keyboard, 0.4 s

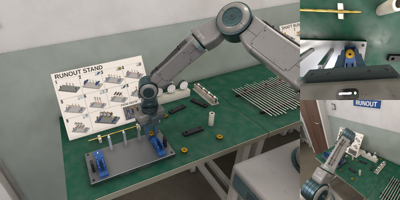R -31 624 698, 0 100 1, 87 0 49, 25. Base. Camera 668, -3 55 84, 100 6 0

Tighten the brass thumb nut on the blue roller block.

> e51 x25
